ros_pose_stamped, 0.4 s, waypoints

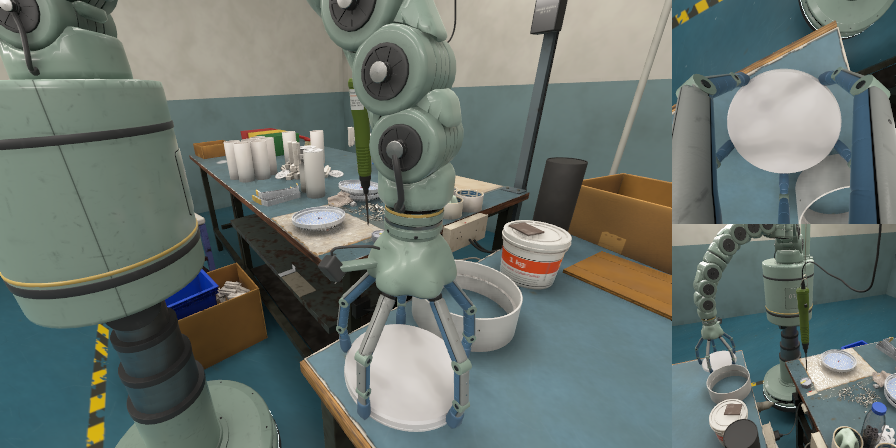R 302 -448 28, 0 0 -100, 98 22 0, 151, tips 0 -82 192, 78 -25 192, 48 66 192, -48 66 192, -77 -25 192. Camera 77 -652 363, 49 78 -40, 84 -55 -4
pose: {position: {x: 0.3017, y: -0.4480, z: 0.0285}, orientation: {x: 0.625, y: 0.780, z: -0.002, w: 0.001}}
gripper: {position: 0.1506}
thumb: {thumb_x: 0.0000, thumb_y: -0.0815, thumb_z: 0.1924}
index: {index_x: 0.0778, index_y: -0.0253, index_z: 0.1916}
middle: {middle_x: 0.0480, middle_y: 0.0661, middle_z: 0.1918}
ring: {ring_x: -0.0478, ring_y: 0.0657, ring_z: 0.1922}
little: {little_x: -0.0771, little_y: -0.0250, little_z: 0.1917}

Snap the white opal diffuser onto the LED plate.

pose: {position: {x: 0.3120, y: -0.3824, z: 0.0799}, orientation: {x: 0.718, y: 0.696, z: 0.000, w: 0.000}}
gripper: {position: 0.1356}
thumb: {thumb_x: 0.0000, thumb_y: -0.0616, thumb_z: 0.1937}
index: {index_x: 0.0434, index_y: -0.0145, index_z: 0.1934}
middle: {middle_x: 0.0279, middle_y: 0.0373, middle_z: 0.1933}
ring: {ring_x: -0.0277, ring_y: 0.0381, ring_z: 0.1937}
little: {little_x: -0.0432, little_y: -0.0142, little_z: 0.1930}
